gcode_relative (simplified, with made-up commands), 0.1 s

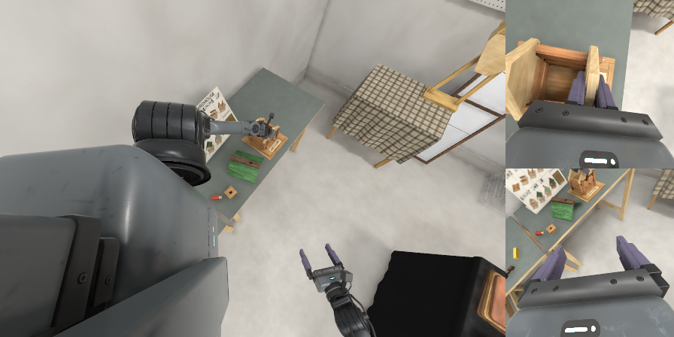R 395 -29 334, -8 81 -58, 100 6 -5, 94. L 359 648 127, 43 43 -80, 70 -71 0, 21. Base. Camera 166 56 1043, 4 36 -93, 99 -11 0

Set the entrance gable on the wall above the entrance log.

T2 G91 G1 X0.1 Y-0.1 Z-2.5 A0.0 B0.0 C0.0 S0.4
